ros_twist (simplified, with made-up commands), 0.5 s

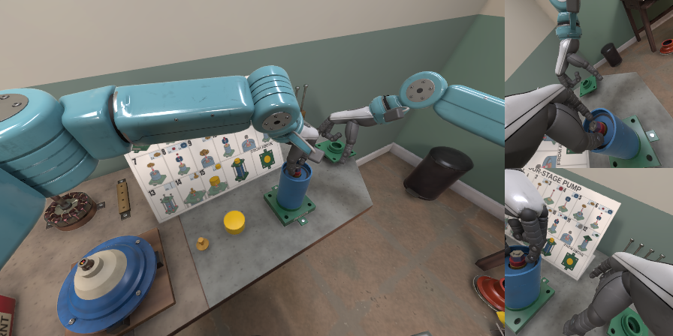R 538 -301 141, -14 31 -94, 91 42 0, 60, tips 16 -4 125, 15 98 126, 6 44 74. L 474 -183 162, 0 0 -100, -60 80 0, 15, tips 16 -26 124, 16 -68 125, 6 -43 73. Base. Camera 181 -16 483, 68 -14 -72, -20 -98 0

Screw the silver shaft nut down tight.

right_twist: {linear: {x: 0.000, y: 0.000, z: 0.000}, angular: {x: 0.00, y: 0.00, z: 0.00}}
right_gripper: {position: 0.059}
right_thumb: {thumb_x: 0.000, thumb_y: 0.000, thumb_z: 0.000}
right_index: {index_x: 0.000, index_y: 0.000, index_z: 0.000}
right_middle: {middle_x: 0.000, middle_y: 0.000, middle_z: 0.000}
left_twist: {linear: {x: -0.001, y: -0.002, z: 0.000}, angular: {x: 0.00, y: 0.01, z: 0.56}}
left_gripper: {position: 0.011}
left_thumb: {thumb_x: -0.002, thumb_y: -0.008, thumb_z: 0.000}
left_index: {index_x: -0.002, index_y: 0.006, index_z: 0.000}
left_middle: {middle_x: 0.000, middle_y: 0.000, middle_z: 0.000}
cmd_vel: {linear: {x: 0.000, y: 0.000}, angular: {z: 0.000}}
